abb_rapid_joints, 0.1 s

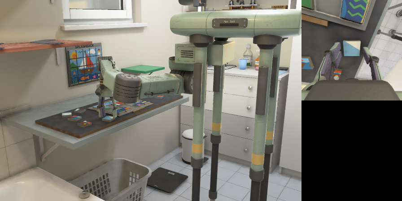R joints -83 94 79 129 -101 -96 39, 571 115 47, 0 0 -100, -100 -8 0, 59. Torso joints 618. Base. Camera -276 1239 490, 46 -85 -26, -88 -47 -2
MoveAbsJ [-83.4,94.3,79.0,129.3,-100.6,-95.8,38.7], vmax, fine, tool0;
g_MoveTo 58.5;
Set_torso [617.8];
Set_base [0.0,0.0,0.0];

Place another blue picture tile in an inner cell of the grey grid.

MoveAbsJ [-83.5,93.7,79.8,129.7,-99.5,-95.4,38.6], vmax, fine, tool0;
Set_base [-0.2,0.1,0.0];
